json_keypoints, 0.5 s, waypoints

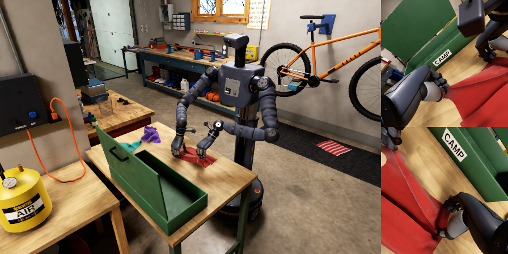R 532 -82 26, -32 -8 -95, 92 23 -33, 53, tips 15 12 124, 21 79 126, 4 81 125, -12 81 121, -28 84 110. L 524 101 92, 11 -4 -99, -99 10 -11, 0, tips 15 -50 120, 20 -56 125, 4 -52 124, -12 -50 121, -28 -52 109. Base. Camera 1371 953 926, -59 -66 -46, -74 68 -2
{"right": {"points": [570.4, -72.4, 139.3, 498.8, -90.0, 37.8, 565.9, -73.1, 13.9], "thumb": [14.8, 12.2, 124.4], "index": [21.0, 79.3, 125.8], "middle": [3.7, 81.5, 125.1], "ring": [-12.4, 81.5, 121.4], "little": [-28.0, 84.2, 109.5]}, "left": {"points": [510.9, 105.1, 210.7, 514.4, 101.6, 90.4, 534.1, 99.6, 92.7], "thumb": [14.6, -50.4, 120.4], "index": [20.2, -56.0, 125.3], "middle": [4.2, -52.0, 123.6], "ring": [-12.4, -50.4, 121.5], "little": [-27.9, -52.3, 109.5]}, "base": [0.0, 0.0, 0.000]}

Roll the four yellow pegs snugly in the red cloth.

{"right": {"points": [582.7, -78.6, 136.9, 514.3, -95.5, 32.6, 584.7, -77.5, 11.1], "thumb": [14.9, 12.2, 124.4], "index": [21.0, 84.4, 125.6], "middle": [3.7, 81.7, 125.1], "ring": [-12.4, 81.7, 121.4], "little": [-27.9, 84.2, 109.6]}, "left": {"points": [535.7, 105.4, 196.1, 535.4, 102.6, 75.7, 555.4, 100.3, 77.4], "thumb": [17.9, -65.3, 112.9], "index": [19.6, -40.5, 118.8], "middle": [4.8, -48.2, 122.1], "ring": [-12.4, -50.3, 121.5], "little": [-27.8, -52.3, 109.5]}}
